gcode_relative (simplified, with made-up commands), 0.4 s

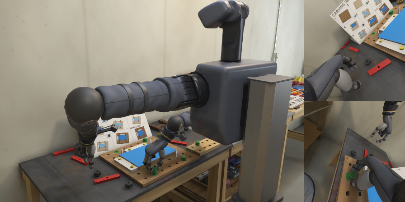R 291 163 30, 0 3 -100, 19 98 3, 17, tips 15 31 124, 23 64 125, 6 63 125, -10 43 56, -22 42 51. L 387 427 97, 0 0 -100, -99 14 0, 38, tips 15 -20 124, 24 -73 125, 6 -73 126, -10 -40 66, -21 -39 60. Base. Camera -557 763 628, 79 -55 -26, -57 -82 0

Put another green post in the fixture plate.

T1 G91 G1 X-0.1 Y0.4 Z-11.6 A0.3 B0.2 C0.0 S2.8
T2 G91 G1 X0.0 Y0.0 Z0.0 A0.0 B0.0 C0.0 S37.5
